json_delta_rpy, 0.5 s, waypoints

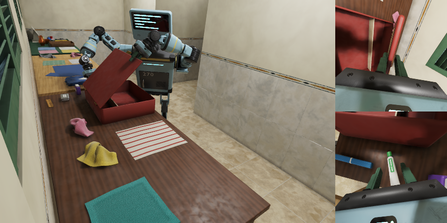R 242 -481 76, 29 47 -83, 85 -53 0, 52. L 559 -98 361, 38 -58 -72, 41 -59 70, 20. Base. Camera 1812 151 654, -89 0 -45, -4 100 6

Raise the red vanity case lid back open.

{"right": {"position": {"x": 10.7, "y": 3.1, "z": 71.3}, "rotation": {"roll": 7.4, "pitch": -11.7, "yaw": -20.5}}, "left": {"position": {"x": -0.3, "y": -0.3, "z": 0.2}, "grip": 0.18}, "base": {"forward": -0.1, "left": -0.1, "turn_left": 0.0}}
